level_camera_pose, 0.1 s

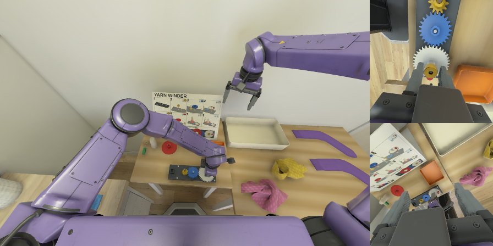R 224 364 395, 0 100 0, 91 0 -42, 94. L 119 664 200, -1 100 0, 13 0 99, 34. Base. Head 0 52. Camera 728, 0 79 62, 100 0 0
R556591349500600500591500458094 L530666300499600500513500599034 B500500500 E500500

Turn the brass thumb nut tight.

L530666300499600500447499585034
